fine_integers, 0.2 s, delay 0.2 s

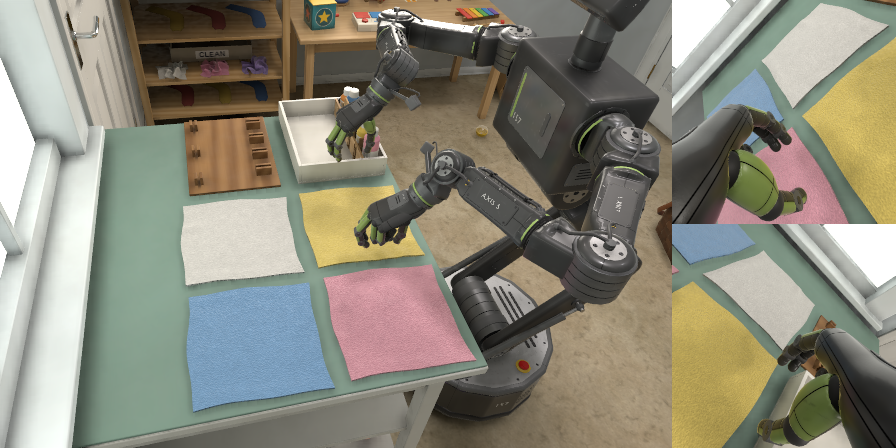R 477 -105 939, 0 0 -100, 99 17 0, 64, tips 15 6 125, 24 85 126, 6 86 125, -9 40 66, -22 40 59. L 482 158 909, 0 0 -100, -99 12 0, 51, tips 15 -14 124, 24 -80 125, 6 -80 125, -10 -40 66, -21 -39 60. Base. Camera 808 848 1682, -22 -68 -70, -97 24 7
47726,-10478,93910,20256,23999,8,6420,1517,636,12451,2372,8497,12561,636,8615,12529,-947,4019,6627,-2161,3951,5921,48200,15826,90898,-20791,23521,-13,5072,1477,-1412,12404,2365,-7963,12494,607,-8007,12488,-972,-4002,6616,-2106,-3889,5963,0,0,0

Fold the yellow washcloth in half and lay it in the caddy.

47427,-10488,87039,20244,23998,24,5007,1521,1601,12456,2371,7977,12561,644,7967,12530,-990,4054,6638,-2135,3878,5977,48055,11586,86426,-20280,23916,-34,4985,1477,-1412,12504,2367,-7944,12493,607,-7907,12488,-977,-4008,6614,-2081,-3881,5968,-1,-17,-1
